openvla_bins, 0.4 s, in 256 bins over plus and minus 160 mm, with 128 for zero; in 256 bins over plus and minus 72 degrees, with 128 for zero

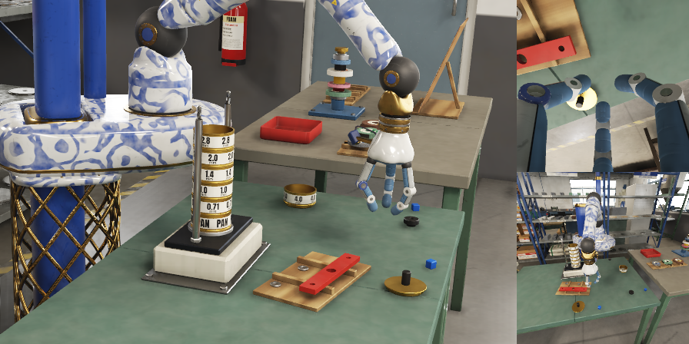R 246 63 1673, -6 96 29, 96 -2 28, 31, tips 0 -24 146, 20 12 146, -21 12 147. Base. Camera 1384, 4 -96 -28

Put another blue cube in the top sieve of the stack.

188 171 143 128 138 131 57 128 128 128 128 128 128 128 128 128 128 128 128
